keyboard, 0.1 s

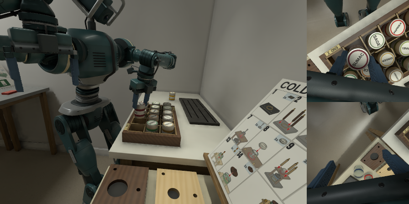R -260 84 362, -1 100 0, 65 0 76, 110. L -49 219 610, -15 97 17, 75 0 66, 48. Base. Camera 347, 2 32 95, 100 -5 0

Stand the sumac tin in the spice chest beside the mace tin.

L> f13 w1 x8
